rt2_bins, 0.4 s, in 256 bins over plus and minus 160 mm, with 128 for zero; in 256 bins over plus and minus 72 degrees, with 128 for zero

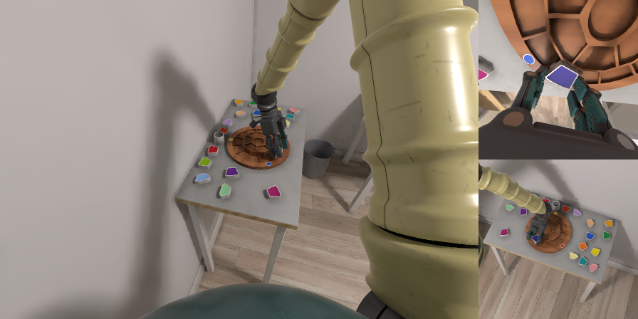R 677 -364 54, -27 -24 -93, 67 -74 0, 48. Base. Camera 129 -26 607, 68 -22 -70, -30 -95 0

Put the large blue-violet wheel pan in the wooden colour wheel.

0 128 128 119 128 128 128 163 128 128 128
